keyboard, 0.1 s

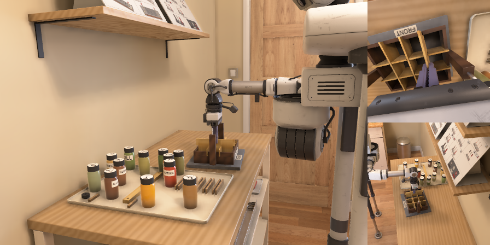R 119 322 1251, 1 100 -1, -26 0 -97, 3. Base. Camera 422, -1 19 98, 100 4 0

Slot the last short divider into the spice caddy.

> f1 s1 x3
